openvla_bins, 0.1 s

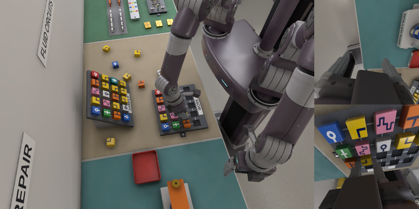R 115 34 954, 37 46 81, -16 -82 54, 35. L 269 213 690, 2 53 85, -100 -7 7, 94. Base. Camera 868, -2 -54 -84

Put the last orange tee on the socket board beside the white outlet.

123 120 125 128 125 129 95 128 128 128 128 128 128 255 128 128 128
